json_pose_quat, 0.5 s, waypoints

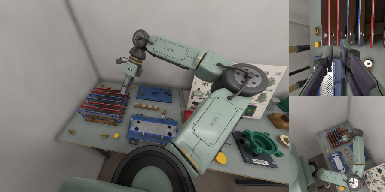R 569 175 168, -44 34 -83, 89 1 -46, 13. Base. Camera 234 13 518, 66 11 -74, 16 -99 0
{"arm": {"position": [0.569, 0.175, 0.168], "rotation": [0.283, -0.704, -0.650, 0.049], "gripper": 0.013}, "base": [0.000, 0.000, 0.000]}

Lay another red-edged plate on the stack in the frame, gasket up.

{"arm": {"position": [0.648, 0.310, 0.127], "rotation": [0.123, -0.695, -0.698, -0.121]}}
